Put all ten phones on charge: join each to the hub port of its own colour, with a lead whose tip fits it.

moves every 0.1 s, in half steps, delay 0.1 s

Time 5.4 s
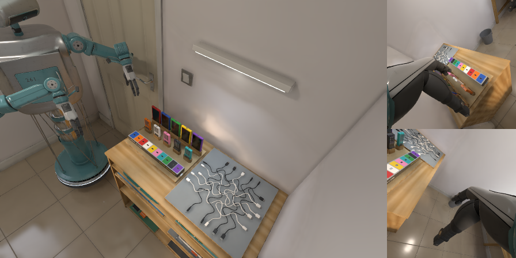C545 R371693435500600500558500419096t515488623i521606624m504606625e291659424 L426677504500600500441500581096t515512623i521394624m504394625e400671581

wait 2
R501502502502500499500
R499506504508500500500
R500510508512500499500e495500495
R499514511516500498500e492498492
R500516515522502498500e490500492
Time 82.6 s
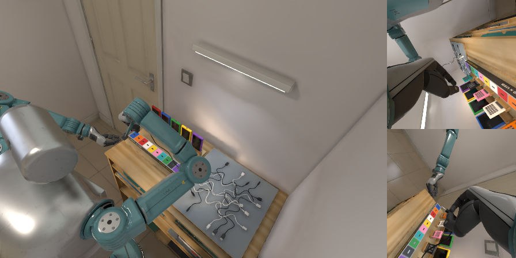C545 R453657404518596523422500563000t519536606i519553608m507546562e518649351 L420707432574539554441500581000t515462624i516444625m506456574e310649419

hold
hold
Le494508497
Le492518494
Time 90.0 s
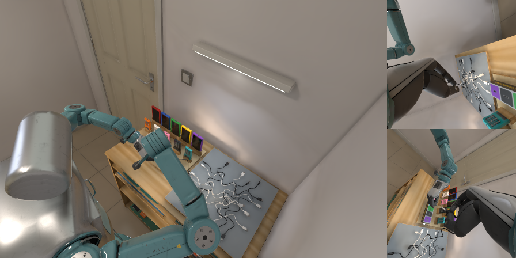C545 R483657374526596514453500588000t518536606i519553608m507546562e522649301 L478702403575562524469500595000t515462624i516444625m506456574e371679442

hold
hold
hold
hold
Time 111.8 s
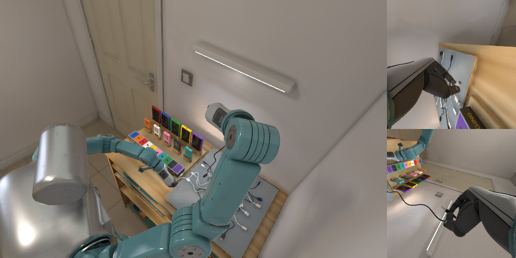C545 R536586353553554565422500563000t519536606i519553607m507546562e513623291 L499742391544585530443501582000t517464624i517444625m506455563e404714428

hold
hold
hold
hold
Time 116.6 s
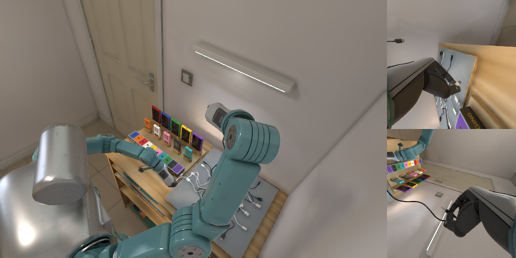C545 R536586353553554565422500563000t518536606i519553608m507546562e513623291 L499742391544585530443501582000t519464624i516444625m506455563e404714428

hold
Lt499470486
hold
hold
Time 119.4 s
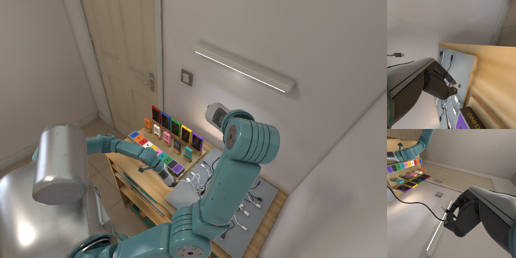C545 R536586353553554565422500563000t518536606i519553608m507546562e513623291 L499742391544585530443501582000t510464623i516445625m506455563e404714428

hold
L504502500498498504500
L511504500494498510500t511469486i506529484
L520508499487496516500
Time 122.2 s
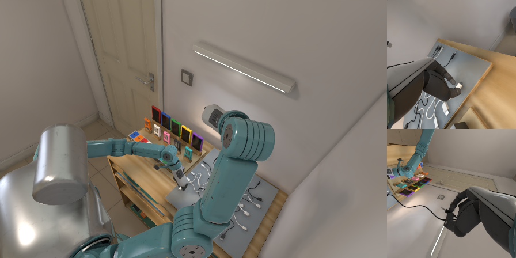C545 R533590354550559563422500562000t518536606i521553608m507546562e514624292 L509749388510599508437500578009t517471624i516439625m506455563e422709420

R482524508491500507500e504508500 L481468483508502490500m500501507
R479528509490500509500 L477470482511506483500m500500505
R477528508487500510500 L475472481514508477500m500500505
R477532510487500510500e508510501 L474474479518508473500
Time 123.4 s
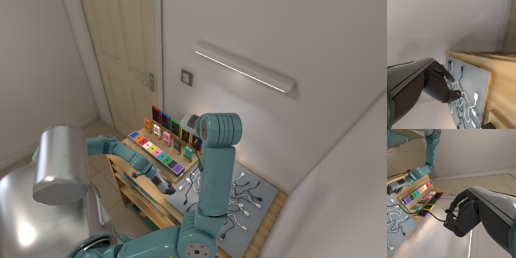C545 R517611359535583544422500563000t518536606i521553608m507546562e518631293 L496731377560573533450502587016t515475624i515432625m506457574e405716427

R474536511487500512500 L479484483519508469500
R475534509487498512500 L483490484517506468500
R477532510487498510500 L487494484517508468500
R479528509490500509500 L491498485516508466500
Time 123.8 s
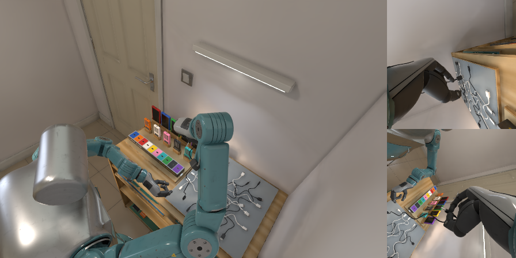C545 R512619361528590535422500562000t518536606i521553608m507546562e520635295 L492727374576552538456501590016t515475624i515432625m506457574e398720426

R482526508491500507500 L492502488516506466500
R484522507491500507500 L494504489516506466500
R486520507493500508500 L496504490514506465500
R487518505493500506500 L496504490513504469500
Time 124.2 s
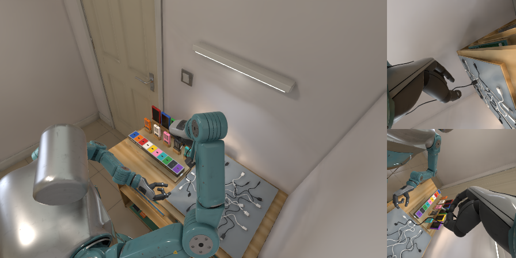C545 R507625362522593528422500562000t518536606i521553608m507546562e521637297 L491725371588527538460500592016t515475624i515432625m506457574e389726422

R490514504494500504500 L496504490511504474500
R490510503497500503500 L497502492509504482500
R492510503497500503500 L497502497507502488500
R497508503
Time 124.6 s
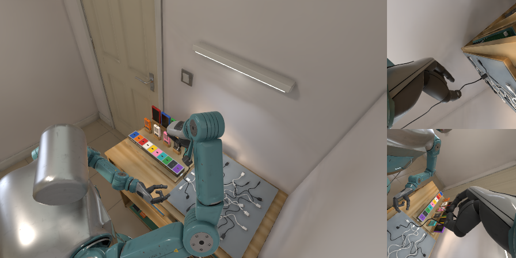C545 R505628363519595524422500562000t518536606i521553608m507546562e521639298 L490725369593507536464500593016t515475624i515432625m506457574e381731417

R497506501497500501500
hold
Rt503510495
hold
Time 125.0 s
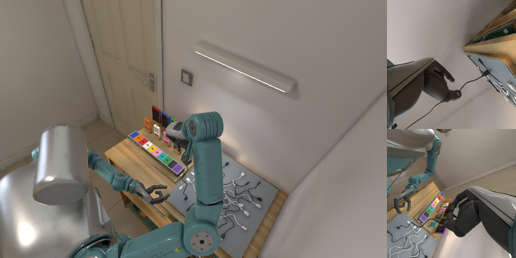C545 R504630363518596523422500562000t518536606i521553608m507546562e521639299 L490725369593504536464499593016t515475624i515432625m506457574e380732416

hold
hold
hold
hold
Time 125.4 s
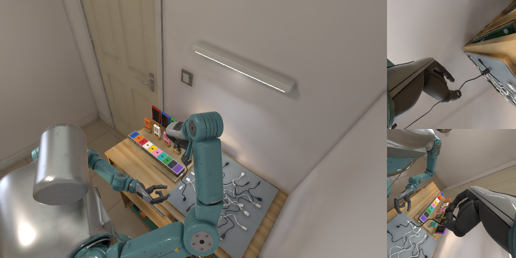C545 R504630363518596523422500562000t519536606i521553608m507546562e521639299 L490725369593504536464499593016t515475624i515432625m506457574e380732416

hold
hold
hold
hold
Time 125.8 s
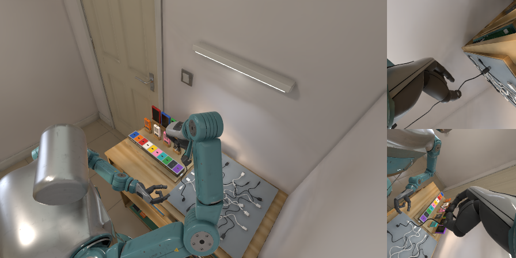C545 R504630363518596523422500562000t519536606i521553608m507546562e521639299 L490725369593504536464499593016t515475624i515432625m506457574e380732416

hold
hold
hold
hold
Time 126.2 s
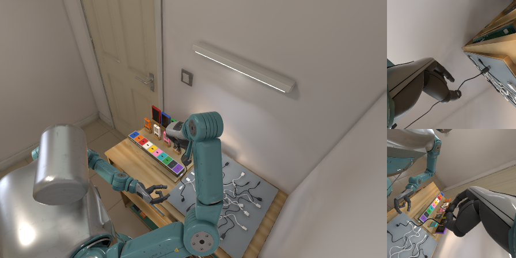C545 R504630363518596523422500562000t519536606i521553608m507546562e521639299 L490725369593504536464499593016t515475624i515432625m506457574e380732416

hold
hold
Lt500501500i500499500
R498500499 L503502499499500502500t500506500i500493500
R496502498 L504502500497502507500t500511500i500489500
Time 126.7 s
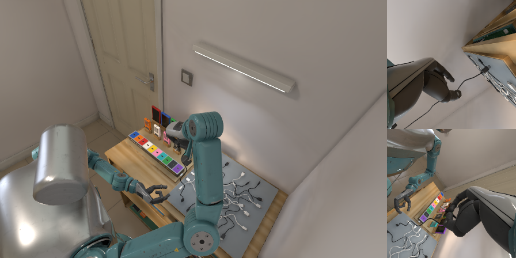C545 R504630363518596523422500562000t519536606i521553608m507546562e521639299 L490725369593504536464499593017t515475624i515431625m506457574e380732416

R496502498 L506504500497504514500
R496502498 L508506501494506519500
R496502498 L513506499492506525500
R497502497 L516508498492508531500
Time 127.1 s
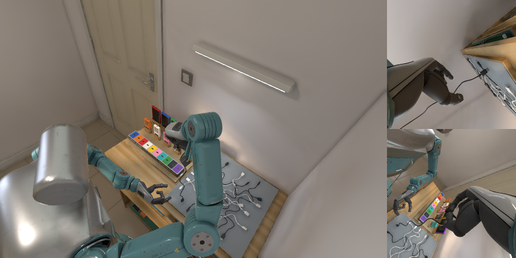C545 R503630363518596523422500563000t519536606i521553608m507546562e521640299 L492727369593513534466499594031t515485624i515421625m506457574e384728420

L516510498491508533500
L517510501491508533500
L517508501491508533500
L517508501491508533500
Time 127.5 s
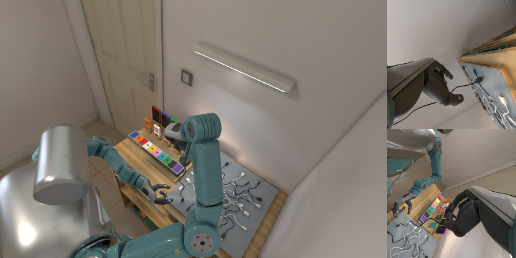C545 R503630363518596523422500563000t519536606i521553608m507546562e522640298 L495730368589536527472498596032t515486624i515421625m506457574e396719428

L517510501490508535500
L518510499490508535500
L518510499491508533500
L515510500491508533500
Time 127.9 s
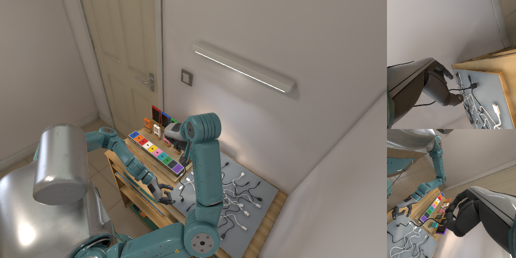C545 R503630363518596523422500562000t519536606i521553608m507546562e522640298 L498732368579558519478498597032t515486624i515421625m506457574e406707433

L513508499492508529500
L513506499493506523500
L509504499493504517500
L504502500495502511500
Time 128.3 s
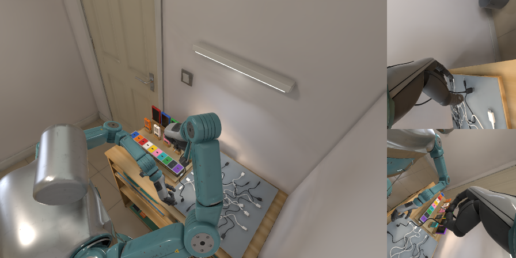C545 R503630363518596523422500562000t519536606i521553608m507546562e522640298 L501735367565575511483500599032t515486624i515421625m506457574e415696434

hold
hold
hold
hold
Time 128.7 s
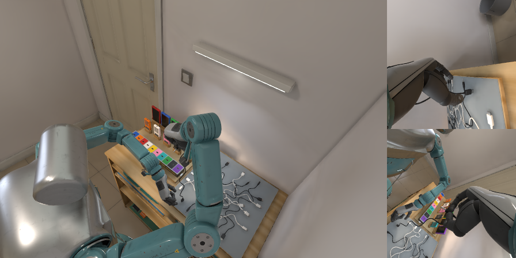C545 R503630363518596523422500562000t519536606i521553608m507546562e522640298 L501735367562578510484501599032t515486624i515421625m506457574e416695434

R500502500
hold
R500500500 L502500501
hold
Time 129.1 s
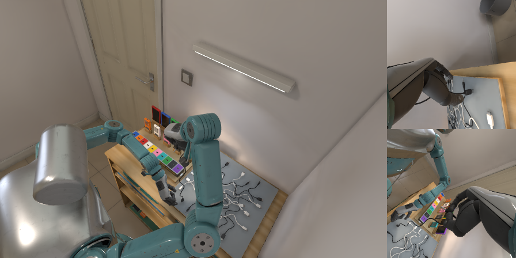C545 R503631363518596523422500562000t519536606i521553608m507546562e522640298 L501735367562577510484501599032t515486624i515421625m506457574e416695434

hold
R499496502500504500500
R497492503500510500500
R495486507500518500500
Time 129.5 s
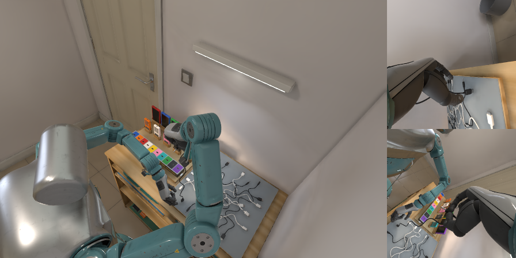C545 R503630363518596522423500563000t519536606i521553608m507546562e522640298 L502735367562577510484501599032t515486624i515421625m506457574e416695433

R494482510500524500500
R495484513500532500500
R495486513502536501500
R496492516502538501500e491478490
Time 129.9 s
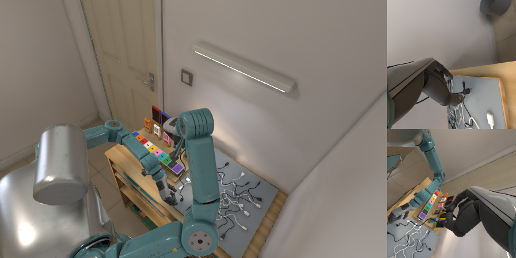C545 R502627365522596519435500576000t519536606i521553608m507546562e520636298 L502735367562577510484501599032t515486624i515421625m506457574e416695433

R498496516500538500500
R498500514500538500500
R498500516500538500500
R498500516501538498500
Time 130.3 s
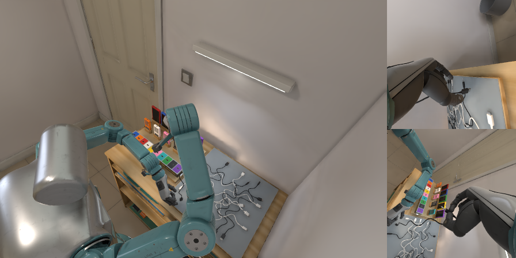C545 R501626368526596511462500592000t519536606i521553608m507546562e517631297 L502735367562577510484501599032t515486624i515421625m506457574e416695433

R498500516501538498500t503511494i501490493
R500500515502538501500
R499500517502538501500
R498500516500538500500i502491494
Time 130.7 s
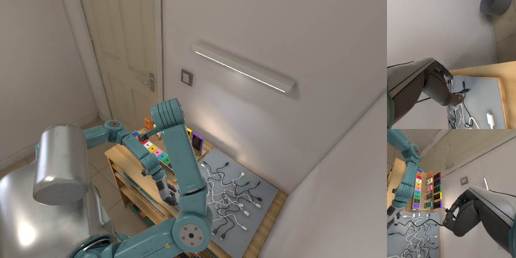C545 R501626371529596504486500599000t521536606i519553607m507546562e515628298 L502735367562577510484501599032t515486624i515421625m506457574e416695433

R498500514500538500500
R499502513500532500500
R500506511501528498500
R501512509500520500500
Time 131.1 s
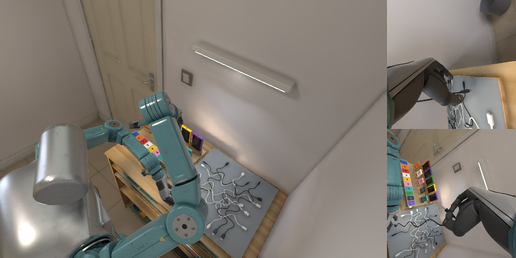C545 R501626374528596496515500599000t521536606i520553608m507546562e511624302 L502735367562577510484501599032t515486624i515421625m506457574e416695433

R500516506500512500500
R499518502
R500516500t500510495i501490493
R500512500500500500500e503500493
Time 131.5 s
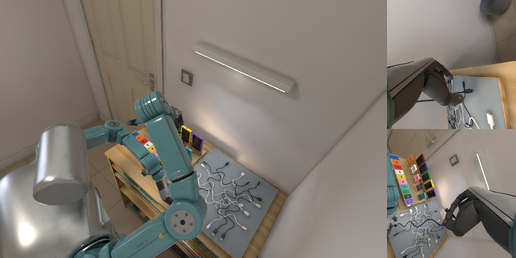C545 R501629375528596494523500597000t521536606i520553608m507546562e511624303 L502735367562577510484501599032t515486624i515421625m506457574e416695433

R500508500
R500504500
hold
hold
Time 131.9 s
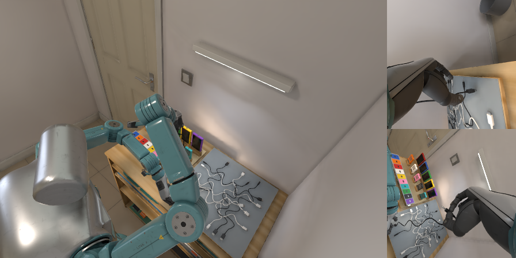C545 R501631375528596494523500597000t520536606i521553608m507546562e511624302 L502735367563577510484501599032t515486624i515421625m506457574e416695433

hold
hold
L500504500501498498500t500494500i500505500
L501508498502492494500
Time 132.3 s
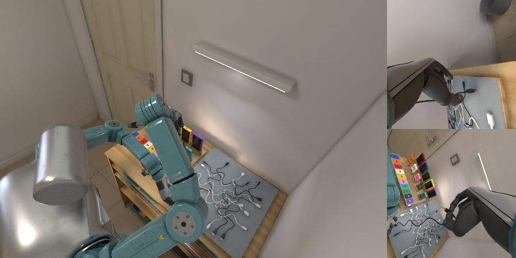C545 R501631375528596494523500597000t520536606i521553608m507546562e512624302 L502735367563577510484501599032t515486624i515421625m506457574e416695433

L501512498504484491500i500505500
L502514496506478485500t500496500i500505500
L502516494505474483500i500505500
L504518495506472481500t500497500
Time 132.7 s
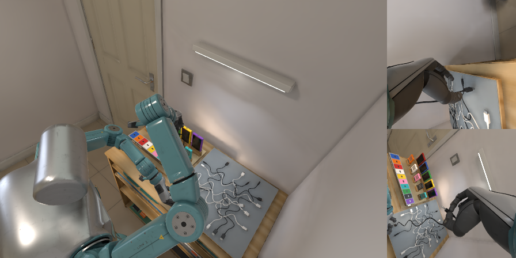C545 R501631375528596494523500597000t520536606i521553608m507546562e512624302 L502738367567571522469500595022t515479624i515429626m506457574e413705430

L505520498506470479500i500503499
L505520498506470479500t500488498i501513497m500500498
L505518498506470481500t500499500i500502500m499500500
L505518498508470481500t501492498i501508498m500500498e484556448
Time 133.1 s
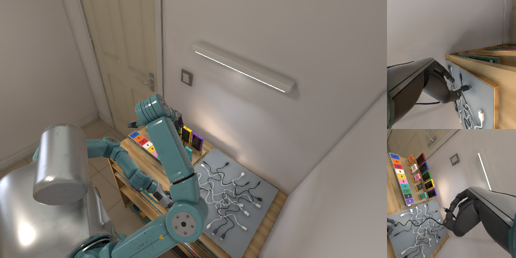C545 R501631375528596494523500597000t520536606i521553608m507546562e512624302 L503742367570561538452501587011t516472623i516437624m506457573e410716423

L505518498508470480500t499504501i499493501m500500501e483552446
L506518496506472479500i499494501
L507518499506474481500t499505501
L508516501507476483500
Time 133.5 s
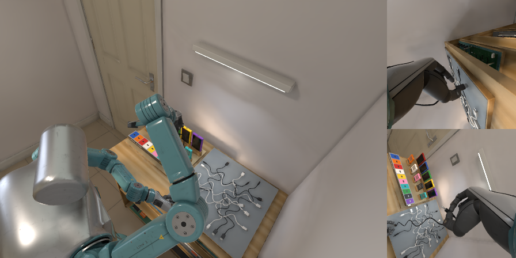C545 R501631375528596494523500597000t520536606i521553608m507546562e511624302 L504745367568549555435506575016t515475624i515432625m506457574e407728411

L510512506505482489500
L513508510503490493500
L513506512502496496500
L509504510
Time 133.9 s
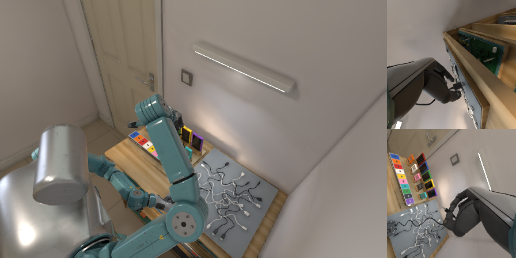C545 R501631375528596494523500597000t520536606i521553608m507546562e512624302 L507747369564543564427509568017t515476624i515431625m506457574e405733404

hold
hold
hold
Lt500496500i500504500
hold
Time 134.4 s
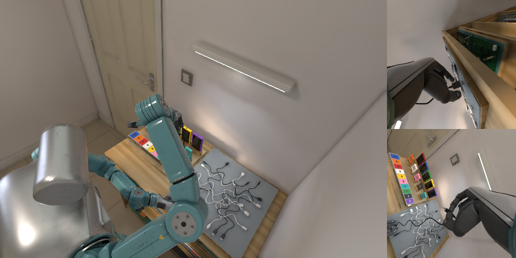C545 R501631375528596494523500597000t520536606i521553608m507546562e512624302 L507748370564543564427509568016t515475624i515431625m506457574e405732404

Lt500496500i500505500
Lt500496500i500505500
Li500505500
Lt500497500i500505500
